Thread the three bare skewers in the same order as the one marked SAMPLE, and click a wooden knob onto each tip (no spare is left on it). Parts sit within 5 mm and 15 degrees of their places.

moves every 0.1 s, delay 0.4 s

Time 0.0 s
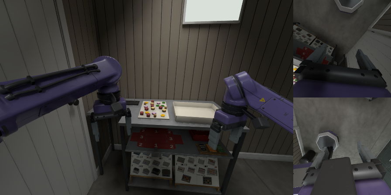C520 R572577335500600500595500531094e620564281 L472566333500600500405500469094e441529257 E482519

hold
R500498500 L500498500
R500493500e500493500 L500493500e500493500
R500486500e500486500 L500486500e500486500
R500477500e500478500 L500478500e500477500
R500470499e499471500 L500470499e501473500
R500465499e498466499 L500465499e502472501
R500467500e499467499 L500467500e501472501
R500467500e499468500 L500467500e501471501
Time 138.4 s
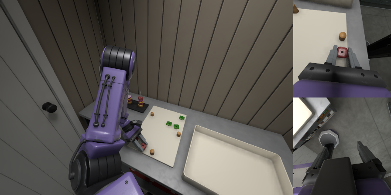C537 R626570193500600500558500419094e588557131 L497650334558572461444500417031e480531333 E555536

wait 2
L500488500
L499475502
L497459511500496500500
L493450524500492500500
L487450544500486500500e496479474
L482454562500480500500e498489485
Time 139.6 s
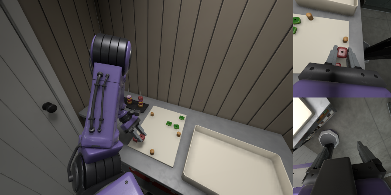C537 R626570193500600500558500419094e588557131 L494633345562572468454500411030e479522323 E555536

L475461582500470500500e486504508
L475462583500469499500e484505509
L475463584500469499500e484507511
L475466585501469499500e485510514
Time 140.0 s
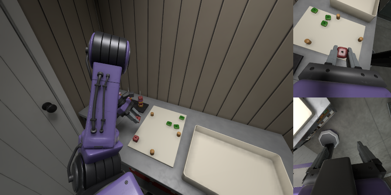C537 R626570193500600500558500419094e588557131 L487621369568572486480500402030e477522324 E555536

L474469587501470500500e486514518
L473475588501470500500e487520522
L473481588501471500500e487527528
L474489586501473500500e487533531
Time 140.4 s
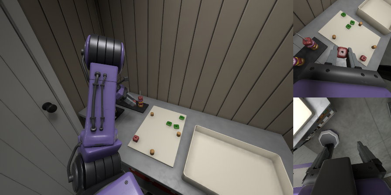C537 R626570193500600500558500419094e589557131 L480610394569572507511499401030e472524327 E555536

L477497576501478500500e488535531
L481503562501483500500e488534528
L486510544e490530522
L491514528
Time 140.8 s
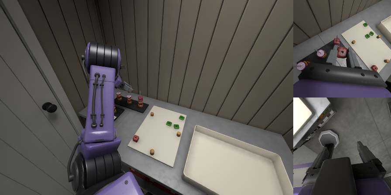C537 R626570193500600500558500419094e588557131 L471603420564572527540500408030e468530334 E555536

L495513516
hold
hold
hold
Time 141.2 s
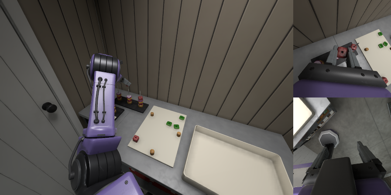C537 R626570193500600500558500419094e589557131 L466605435559572536552500415030e465540342 E555536

hold
L500502499
L500505499
L500510499
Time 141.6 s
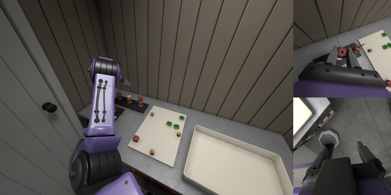C537 R626570193500600500558500419094e588557131 L466607438559572537553500415030e464543343 E555536

L500516500
L500526500
L500536500
L500546500
L500550500e498523512
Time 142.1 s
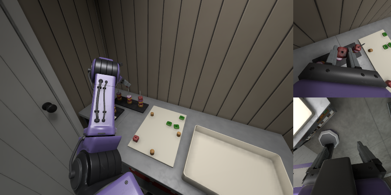C537 R626570193500600500558500419094e588557131 L466609437559572537553500415030e464543344 E555536

L500545500e499522510
L499534499
L499520500
L499509499500499500512
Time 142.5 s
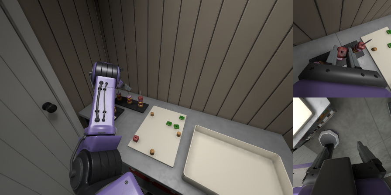C537 R626570193500600500558500419094e588557131 L466622438559572537553500415030e463548346 E555536

hold
L500501499
hold
hold
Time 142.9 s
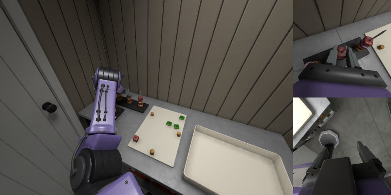C537 R626570193500600500558500419094e588557131 L466630437559572537553500415035e463552348 E555536

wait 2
L500488500
L500475500
L500454500
L501439499e504472487
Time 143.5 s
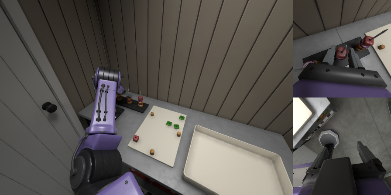C537 R626570193500600500558500419094e588557131 L466630437559572537553500415042e463552348 E555536

L502439492500501500500e507469484
L504450482500503500500e509468482
L508475463499508501500e511468480
L512497445499514502500e512468478
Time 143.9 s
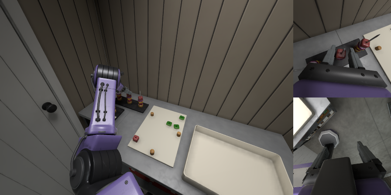C537 R626570193500600500558500419094e589557131 L466620437559572537554500416042e463547346 E555536

L516514429498520503500e514470478
L519523420498525503500e515473478
L520526415498528504500e516477480
L520528413498530504500e518481481
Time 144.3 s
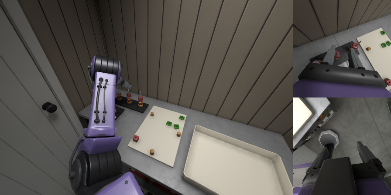C537 R626570193500600500558500419094e588557131 L468609429560573534549500413042e467537340 E555536

L520528412498531504500e521484482
L520529411498531504500e523486483
L520528411499531504500e526488483
L519529411499530505500e529490483
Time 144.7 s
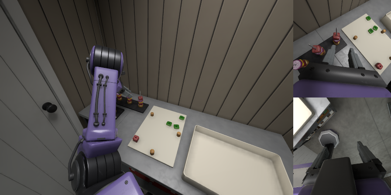C537 R626570193500600500558500419094e588557131 L474616405564575517524501403042e472529333 E555536

L519528412500529505500e531492482
L518528415500527504500e532494483
L516526426500522503500
L513524439500516502500
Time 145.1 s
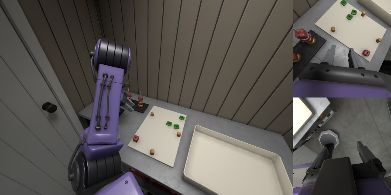C537 R626570193500600500558500419094e589557131 L480625376561579494490500401042e479525328 E555536

L509524456
L506525471
L503527484
L501526492e501514517
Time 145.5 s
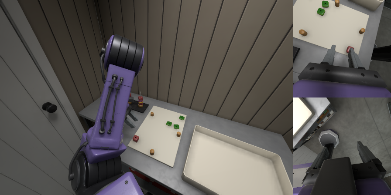C537 R626570193500600500558500419094e588557131 L485632356557581482470501405042e487524323 E555536

L500520497
hold
hold
hold
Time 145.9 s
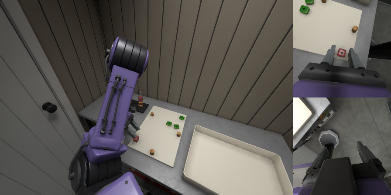C537 R626570193500600500558500419094e588557131 L487640348556581480466500406042e489526325 E555536

hold
hold
L500507500500505500500
L500513499500510500500
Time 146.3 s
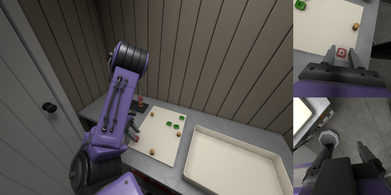C537 R626570193500600500558500419094e588557131 L486643348555581480466500406042e489528328 E555536

L500519499500510500500
L500520499500507500497
L500517500
L499512500
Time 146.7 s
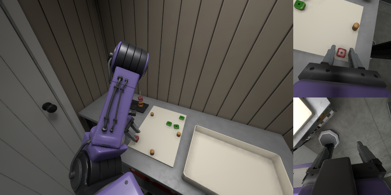C537 R626570193500600500558500419094e588557131 L486645348554581477461500408042e489529329 E555536

L500506500500500500497
hold
L500501500500500500497
hold
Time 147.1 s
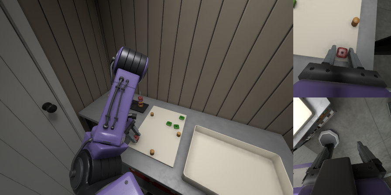C537 R626570193500600500558500419094e588557131 L486650348553581475457500410039e489533333 E555536

L500500500500500500497
hold
L500500500500500500497
hold
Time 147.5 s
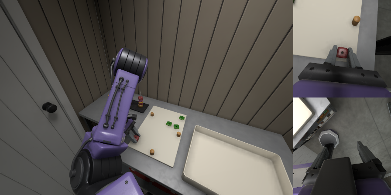C537 R626570193500600500558500419094e588557131 L486650348553581475457500410033e488533333 E555536

hold
L500500500500500500497
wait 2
L500488500
L499476502500499500500e506486483
L496460510500496500500
L491451521500491500500
L483451540500483500500
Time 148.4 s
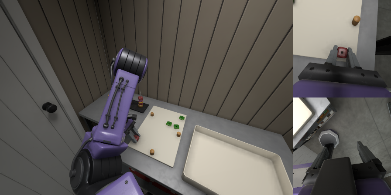C537 R626570193500600500558500419094e588557131 L486650348553581475457500410030e488533333 E555536

L476455557500475500500e480486492
L470461568500470500500e477493500
L468464573500467500500e477497504
L468466573500466500500e478499505
